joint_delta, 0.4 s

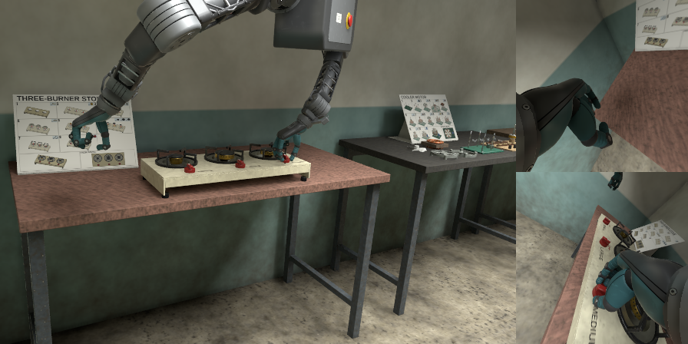R joints 16 71 -107 128 -49 -44 85, 121 -192 98, 5 -1 -100, 74 67 3, 26, tips 15 26 124, 24 64 125, 5 69 125, -10 43 55. L joints 28 70 -62 106 21 -53 82, 486 399 177, 0 -1 -100, -92 -39 0, 18, tips 17 -24 106, 17 -71 107, 6 -43 74, -10 -40 66. Torso joints 588. Base. Camera -439 1311 490, 39 -88 -27, -90 -42 6

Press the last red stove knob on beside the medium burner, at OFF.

R497490503485496503507485t501523493i498490497m500486495r500500500 L500500500500500500500501t500500500i500500500m500500499r500500500 B500500500
